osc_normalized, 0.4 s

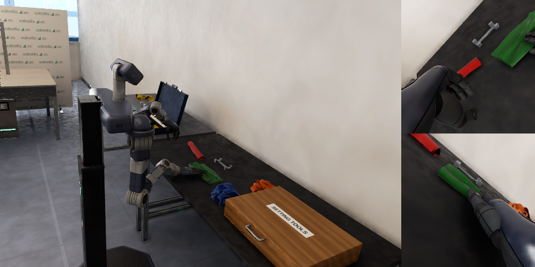R 461 16 811, 40 3 -92, 92 5 40, 30, tips 56 104 74, 27 144 96, 5 153 102, -18 146 97, -40 123 85. L 433 265 1003, 0 0 -100, -99 15 0, 24, tips 15 -27 124, 21 -66 125, 4 -66 125, -13 -67 122, -27 -69 109. Base. Camera -312 -1577 1799, 43 83 -35, 90 -43 8

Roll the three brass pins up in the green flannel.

[0.084, 0.007, -0.013, 0.000, 0.000, 0.000, 0.38, 0.000, 0.000, 0.000, 0.000, 0.000, -0.006, 0.000, 0.000, 0.000, 0.000, 0.000, 0.000, 0.000, 0.000, 0.000, 0.000, 0.000, 0.000, 0.000, 0.000, 0.000, 0.48, 0.000, 0.000, 0.000, 0.000, 0.000, 0.000, 0.000, 0.000, 0.000, 0.000, 0.000, 0.000, 0.000, 0.000, 0.000, 0.000, 0.000, 0.000]
